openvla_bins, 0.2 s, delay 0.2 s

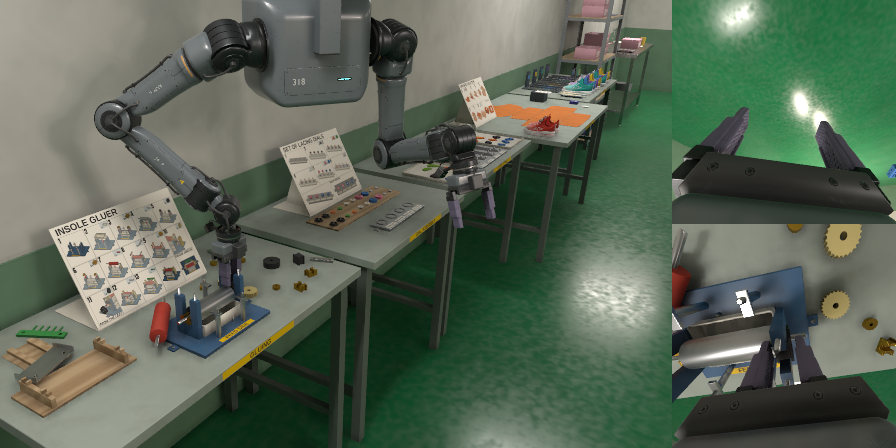R -297 154 1711, -2 92 38, 53 -31 79, 32. L 360 -14 1574, 21 97 11, 89 -24 38, 94. Base. Camera 908, 2 -92 -38

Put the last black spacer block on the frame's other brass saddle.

129 104 119 128 128 128 115 128 128 128 128 128 128 255 128 128 128
